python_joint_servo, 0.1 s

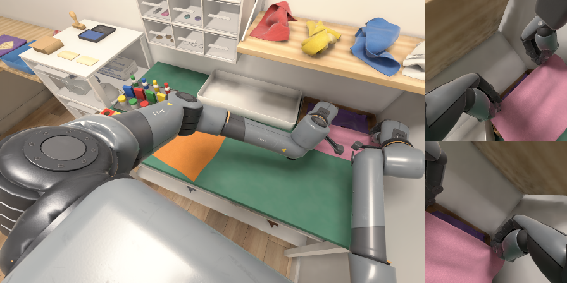R joints 16 12 -10 89 -12 -39 29, 709 -244 106, 51 -3 -86, 86 -6 51, 0, tips 16 50 120, 24 54 124, 6 56 125, -13 49 121. L joints 57 23 -80 77 -10 -56 96, 682 -77 104, 49 -7 -87, -86 12 -50, 0, tips 16 -46 121, 24 -56 125, 6 -55 123, -13 -51 121. Torso joints 588. Base. Camera 105 37 611, 48 29 -83, 52 -85 0
right.servo_j([0.285, 0.203, -0.166, 1.549, -0.214, -0.676, 0.505])
right.gripper.move(0.000)
right.move_thumb(0.016, 0.050, 0.120)
right.move_index(0.024, 0.054, 0.124)
right.move_middle(0.006, 0.056, 0.125)
right.move_ring(-0.013, 0.049, 0.121)
left.servo_j([1.002, 0.398, -1.389, 1.352, -0.170, -0.983, 1.673])
left.gripper.move(0.000)
left.move_thumb(0.016, -0.046, 0.121)
left.move_index(0.024, -0.056, 0.125)
left.move_middle(0.006, -0.055, 0.123)
left.move_ring(-0.013, -0.051, 0.121)
torso.move(0.588)
base.move(0.000, 0.000, 0.000)

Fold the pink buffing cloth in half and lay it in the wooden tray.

right.servo_j([0.278, 0.204, -0.167, 1.563, -0.214, -0.682, 0.504])
right.move_thumb(0.022, 0.073, 0.106)
right.move_index(0.022, 0.035, 0.115)
right.move_middle(0.006, 0.043, 0.119)
left.servo_j([0.999, 0.405, -1.388, 1.368, -0.174, -0.992, 1.672])
left.move_thumb(0.022, -0.074, 0.105)
left.move_index(0.022, -0.036, 0.115)
left.move_middle(0.006, -0.047, 0.119)
base.move(0.044, 0.000, -0.002)
